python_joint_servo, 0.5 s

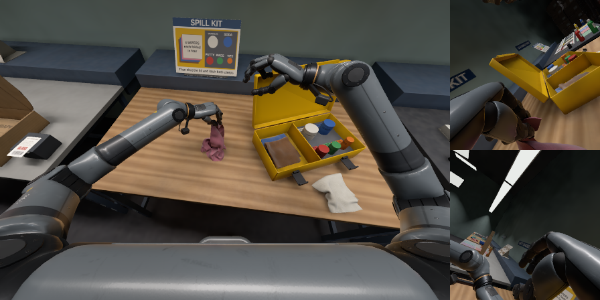R joints 23 53 -7 121 109 -45 -22, 541 -81 397, 16 74 -65, 39 56 73, 27, tips 17 25 123, 25 69 125, 6 68 125, -13 40 67. L joints 36 46 -42 102 81 -36 -27, 613 33 169, 21 -39 -90, -40 80 -44, 0, tips 17 -38 125, 24 -53 126, 6 -52 126, -14 -43 56. Torso joints 711. Base. Head 0 55. Camera 123 0 655, 57 0 -82, 0 -100 0
right.servo_j([0.406, 0.930, -0.114, 2.120, 1.903, -0.780, -0.383])
right.gripper.move(0.027)
right.move_thumb(0.017, 0.025, 0.123)
right.move_index(0.025, 0.069, 0.125)
right.move_middle(0.006, 0.068, 0.125)
right.move_ring(-0.013, 0.040, 0.067)
left.servo_j([0.626, 0.808, -0.734, 1.782, 1.418, -0.624, -0.465])
left.gripper.move(0.000)
left.move_thumb(0.017, -0.038, 0.125)
left.move_index(0.024, -0.053, 0.126)
left.move_middle(0.006, -0.052, 0.126)
left.move_ring(-0.014, -0.043, 0.056)
torso.move(0.711)
base.move(0.000, 0.000, 0.000)
head.move(0.001, 0.961)

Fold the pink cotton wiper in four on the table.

right.servo_j([0.226, 0.937, -0.182, 2.231, 1.704, -0.462, -0.132])
right.move_thumb(0.016, 0.025, 0.123)
right.move_index(0.026, 0.069, 0.125)
right.move_ring(-0.013, 0.040, 0.066)
left.servo_j([0.575, 0.926, -0.638, 1.954, 1.279, -0.574, -0.202])
left.move_thumb(0.019, -0.061, 0.117)
left.move_index(0.023, -0.039, 0.120)
left.move_middle(0.006, -0.041, 0.120)
left.move_ring(-0.013, -0.042, 0.057)
torso.move(0.712)
